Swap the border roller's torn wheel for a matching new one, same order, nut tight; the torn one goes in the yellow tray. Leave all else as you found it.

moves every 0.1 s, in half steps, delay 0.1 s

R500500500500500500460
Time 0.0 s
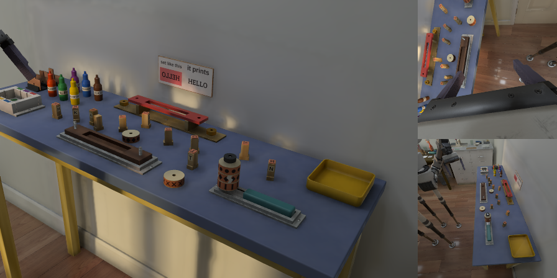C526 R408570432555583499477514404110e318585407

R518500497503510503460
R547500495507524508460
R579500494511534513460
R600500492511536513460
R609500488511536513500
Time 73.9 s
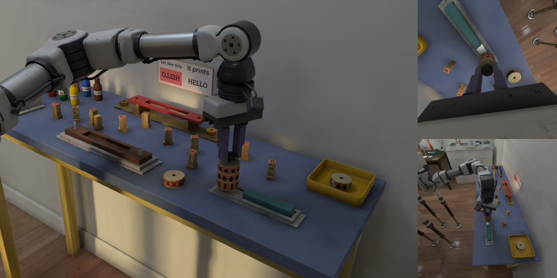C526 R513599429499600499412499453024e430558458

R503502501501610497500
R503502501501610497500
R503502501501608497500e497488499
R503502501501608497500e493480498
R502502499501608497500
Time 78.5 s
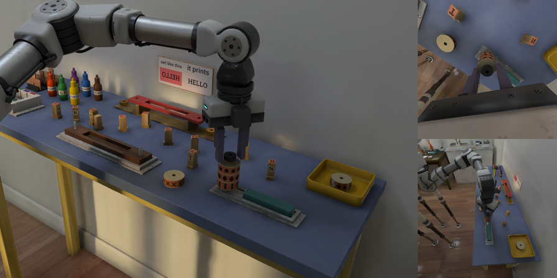C526 R513600429500600500591500542036e427543455

R500500500498432501500
R500500500500474500500
hold
R500500500500500500485
hold
hold
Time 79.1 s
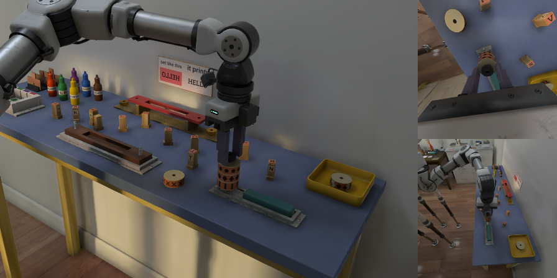C526 R513600429500600500566500575036e427538453

hold
hold
hold
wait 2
R500500500500546500500
R500500500500590500500
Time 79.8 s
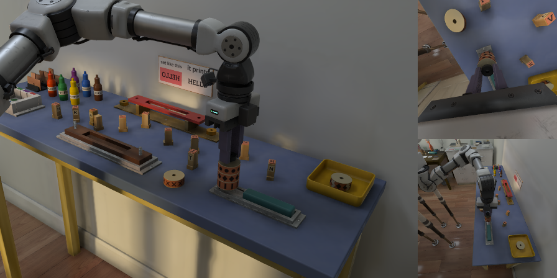C526 R513600429500600500568500573024e427538453

R500500500500610500500e505538513
R500500500502612499500
R500500500502614499500
R500500500502614499500
R500500500502612499500
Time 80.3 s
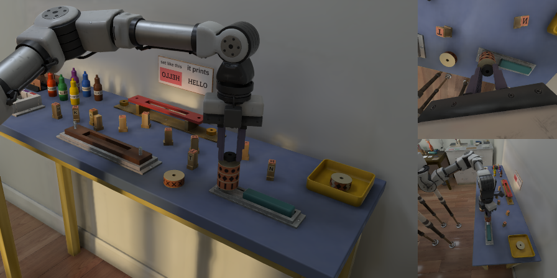C526 R513600429500600500598500483024e428546456

R500500500502612499500
R500500500502612499500
R501500502502612499500
R503500501502612499500
R503500501501614497500
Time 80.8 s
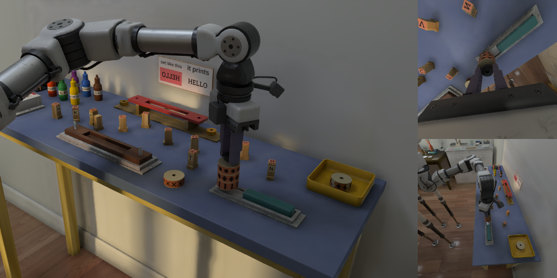C526 R513600429499600500537500407024e429552457

R501500502499614498500e504528505
R500500500502612499500
R500500500502612499500
R500500500501612497500e496490500
R500500500501612497500
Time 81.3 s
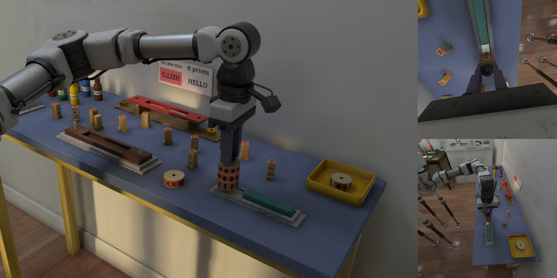C526 R513600429499600500441500420024e431558458

R500500500501612497500
R503500501502614499500
R503500501502614499500e499490498
R502500499501612497500e493482498
R500500500501612497500
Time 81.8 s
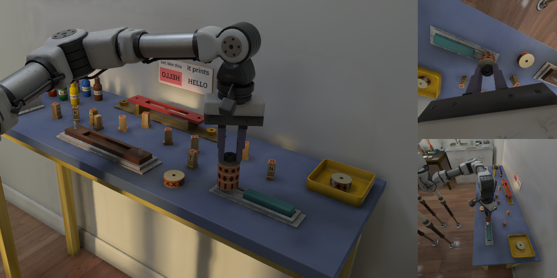C526 R513600429499600500400499508024e430557458

R501500502501612497500
R503500501502612499500e498500501
R502500499501612497500e497488499
R502500499501614497500
R500500500499614498500
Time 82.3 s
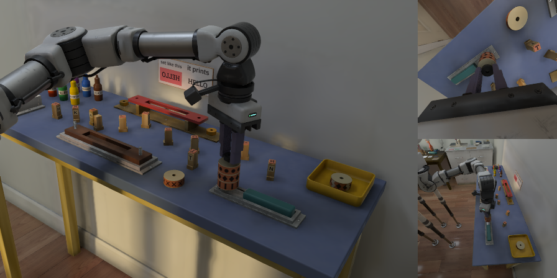C526 R513600429500600500454500589024e430556458

R500500500500606500512
R500500500500568500500
R500500500499526498500
hold
hold
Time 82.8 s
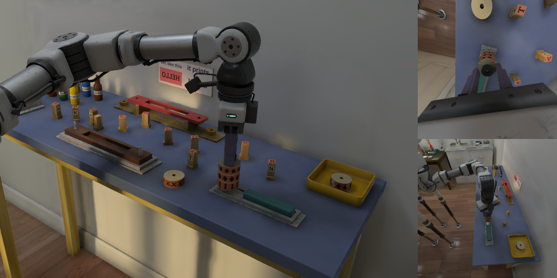C526 R513600429500600500514500599036e431559458

hold
R500500500500454500500
R500500500500408500500
R500500500500388500500
R500500500498386501500
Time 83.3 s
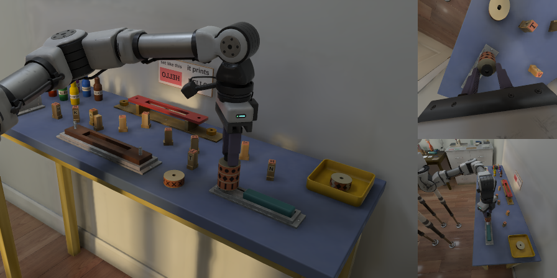C526 R513600429500600500472500596036e430557458

R500498500498386501500
R500500500498386501500
R500500500498386501500
R500500500498386501500
R500500500500386500500
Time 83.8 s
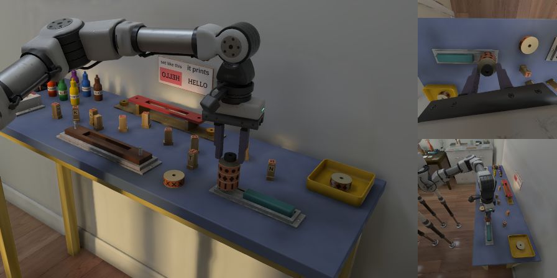C526 R513600429500600500403500526036e429552457

R500500500500386500500
R500500500498386501500
R500500500497386499500
R500500500500388500500
R500500500498388501500e500500500
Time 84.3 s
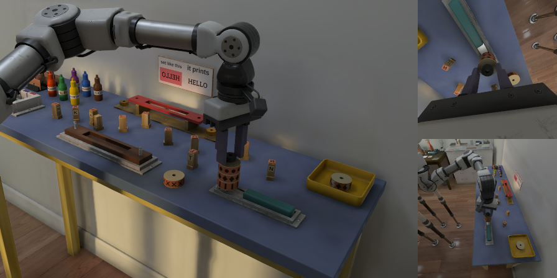C526 R513600429500600500428500430036e428545455

R500500500498386501500
R500502500498386501500e497496499
R500498500500386500500e501504502
R500500500500386500500
R500500500500386500500e500502500
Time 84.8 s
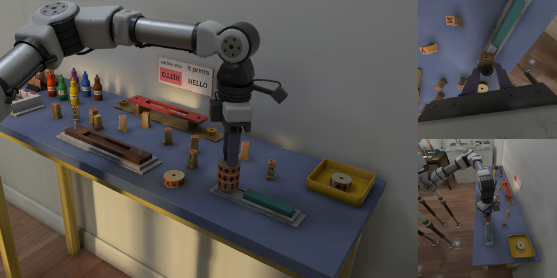C526 R513600429500600500522500402036e428544455

R500498500500386500500e501506502
R500500500498386501500
R500500500498386501500e501504502
R500500500500386500500
R500502500498386501500e499492496
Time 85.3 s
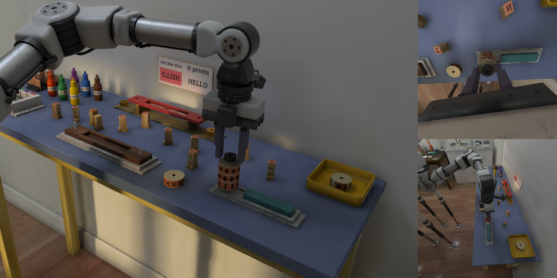C526 R513600429500600500595500469036e428544455

R500500500498386501500e500502500
R500500500498386501500e501506502
R500500500500388500500
R500498500500394500500
R500500500500432500500
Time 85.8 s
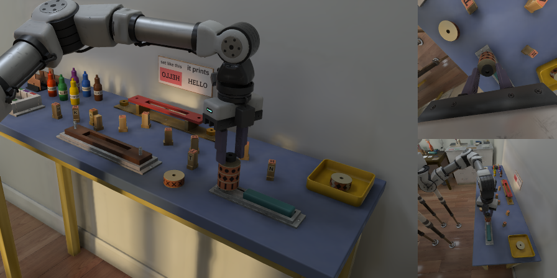C526 R513600429500600500576500565036e427543454

R500500500500474500500
hold
R500500500500500500485
hold
hold
hold
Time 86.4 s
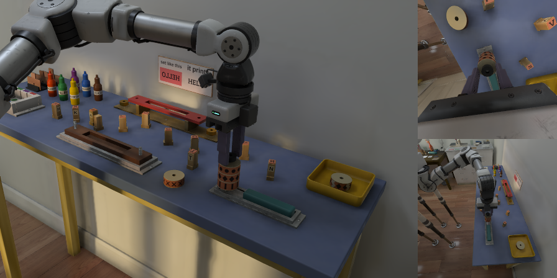C526 R513600429500600500561500579036e427540453

hold
hold
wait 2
R500500500500546500500
R500500500500592500500e504532511
R500500500500612500500
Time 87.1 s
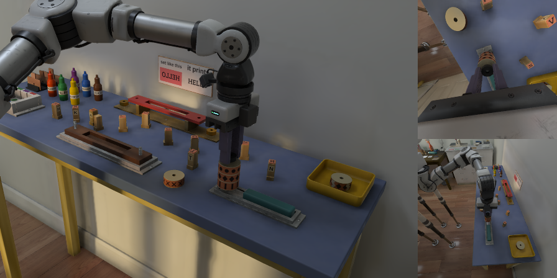C526 R513600429500600500570500572024e427540454

R500500500500614500500
R500500500502614499500
R500500500502614499500
R500500500502614499500
R500500500502614499500
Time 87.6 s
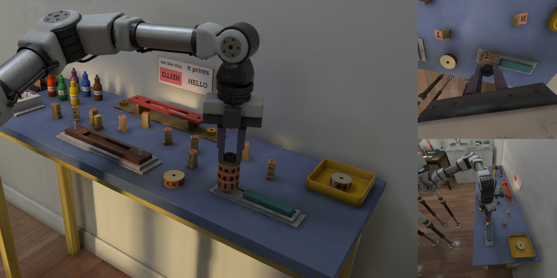C526 R513600429500600500597500478024e428549456

R500500500502614499500
R500500500502614499500
R501500502502614499500
R501500502502614499500e504526505
R501500502501614497500
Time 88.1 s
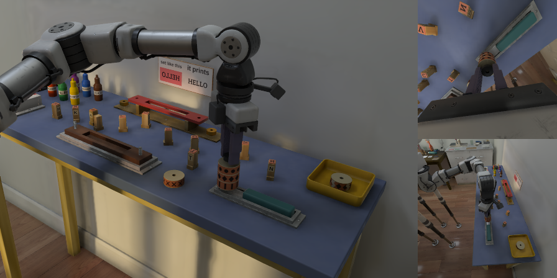C526 R513600429499600500531500405024e430554457

R501500502501614497500
R500500500502614499500e497490499
R502500499502614499500
R501500502501614497500
R501500502501614497500
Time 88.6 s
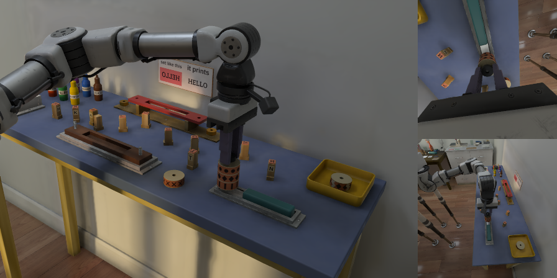C526 R513600429499600500434500424024e430556458

R501500502501614497500e496490500
R502500499502614499500
R502500499501614497500
R502500499501614497500
R500500500501614497500e496492500
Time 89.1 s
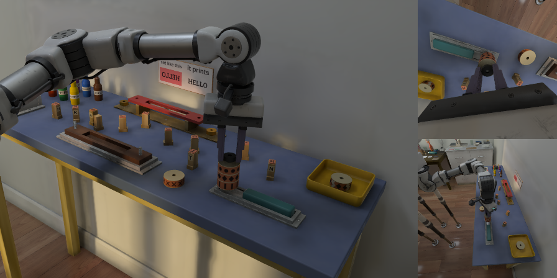C526 R513600429499600500402499517024e430558458

R500500500501614497500e493480498
R501500502501614497500
R503500501499614498500
R502500499500614500500
R502500499501606497512
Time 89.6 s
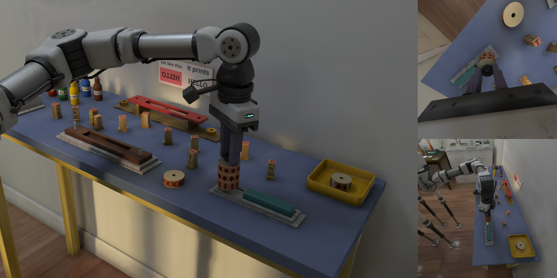C526 R513600429499600500464500593024e430558458

R500500500501568497500
R500500500499526498500
hold
hold
R500500500500500500500
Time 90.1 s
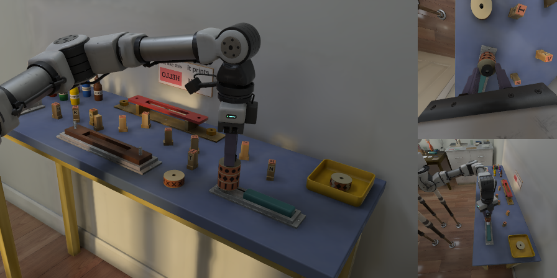C526 R513600429500600500514500599036e431560458

hold
hold
R498500501500454500500
R498500501500408500500
R500498500498388501500
R502500499498388501500
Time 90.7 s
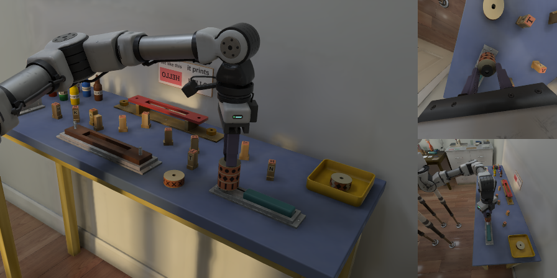C526 R513600429500600500483500598036e430559458

R500500500498386501500
R500500500500386500500
R500500500500386500500
R500500500498386501500
R500500500497386499500
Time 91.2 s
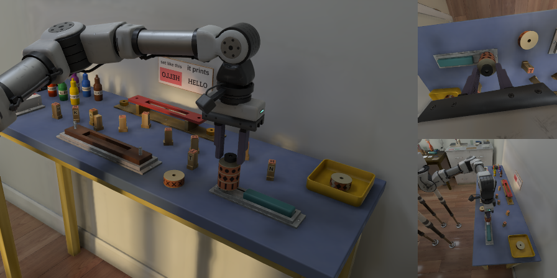C526 R513600429500600500407500536036e429553457

R500500500500386500500
R500500500498386501500
R500500500498386501500
R500500500498386501500
R500498500500386500500
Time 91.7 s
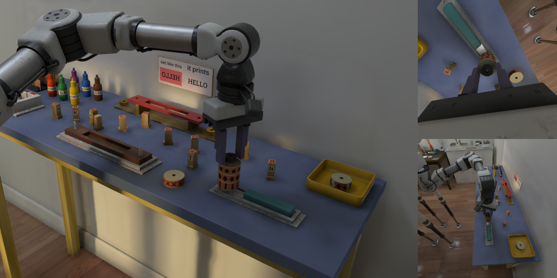C526 R513600429500600500421500439036e428547456

R500500500500386500500e498500501
R500500500500388500500
R500502500498388501500e500500500
R500498500498386501500e499506503
R500500500498386501500
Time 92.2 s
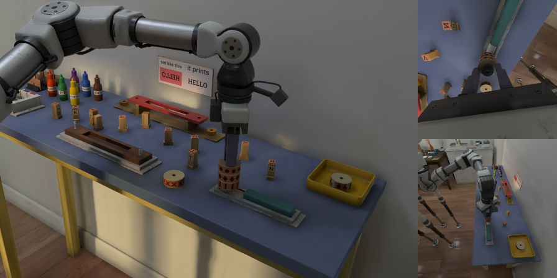C526 R513600429500600500511500401036e428543455

R501500502500386500500e497490497
R500500500500386500500e498502501
R500500500500386500500
R500502500498386501500e501504502
R500498500498386501500e501508504
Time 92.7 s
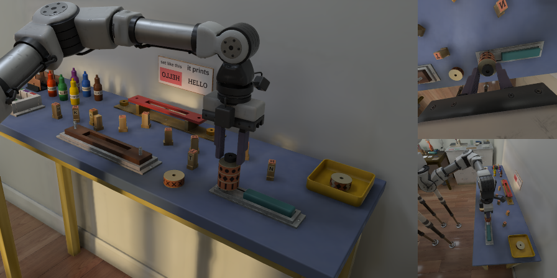C526 R513600429500600500591500458036e427543455

R500500500498386501500
R500500500500386500500e499496498
R500500500500386500500e500502500
R500502500498394501500
R500500500498432501500
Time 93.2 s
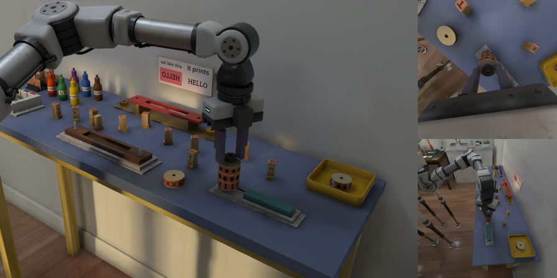C526 R513600429500600500582500557036e427544455

R500498500500474500500
hold
R500500500500500500483
hold
hold
